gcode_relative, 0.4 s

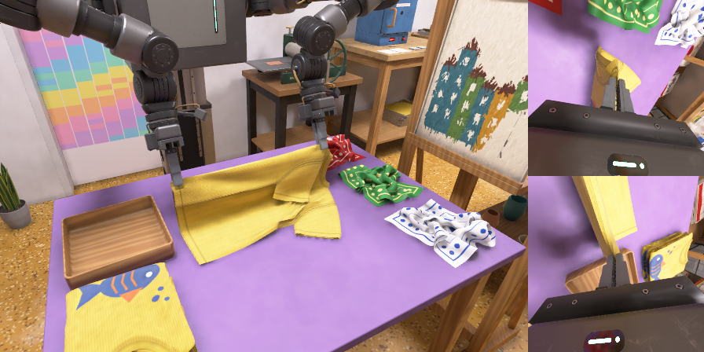R 490 -167 940, 42 0 -91, 91 -2 42, 3. L 493 228 941, 42 0 -91, 91 0 42, 4. Base. Camera 1140 -280 1335, -76 39 -52, 46 89 0

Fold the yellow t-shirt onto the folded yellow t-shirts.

T1 G91 G1 X-35.5 Y-0.2 Z-39.7 A0.0 B0.0 C0.0 S0.0
T2 G91 G1 X-35.9 Y0.0 Z-40.0 A0.0 B0.0 C0.0 S5.9
